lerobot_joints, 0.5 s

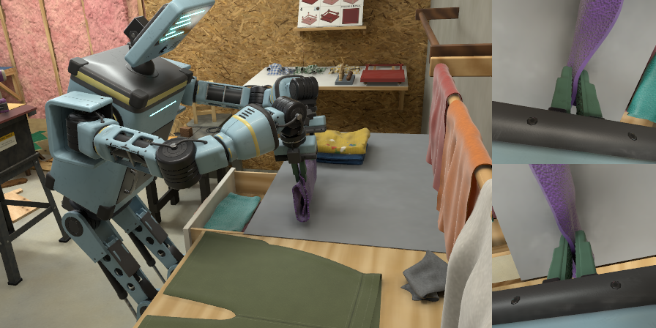R joints 108 20 -68 72 81 -92 -45, 618 -86 971, 8 22 -97, 99 8 10, 6. L joints 102 18 -60 77 72 -97 -34, 609 77 970, 12 -22 -97, -99 -8 -10, 8. Torso joints 407. Base. Camera 895 -1268 1512, -32 87 -38, 94 32 -7
{"right_j1.pos": 107.9, "right_j2.pos": 20.0, "right_j3.pos": -68.4, "right_j4.pos": 72.4, "right_j5.pos": 81.1, "right_j6.pos": -92.0, "right_j7.pos": -45.4, "right_grip.pos": 6, "left_j1.pos": 102.2, "left_j2.pos": 18.3, "left_j3.pos": -59.9, "left_j4.pos": 77.0, "left_j5.pos": 72.3, "left_j6.pos": -96.8, "left_j7.pos": -33.9, "left_grip.pos": 7, "t1.pos": 407.1, "forward.pos": 0.0, "left.pos": 0.0, "turn_left.pos": 0.0}

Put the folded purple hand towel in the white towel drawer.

{"right_j1.pos": 106.1, "right_j2.pos": 22.2, "right_j3.pos": -67.6, "right_j4.pos": 85.7, "right_j5.pos": 82.8, "right_j6.pos": -95.2, "right_j7.pos": -34.1, "right_grip.pos": 4, "left_j1.pos": 99.3, "left_j2.pos": 25.5, "left_j3.pos": -58.4, "left_j4.pos": 92.5, "left_j5.pos": 76.5, "left_j6.pos": -100.7, "left_j7.pos": -26.1, "left_grip.pos": 7, "t1.pos": 407.5, "forward.pos": 0.0, "left.pos": 0.0, "turn_left.pos": 0.0}
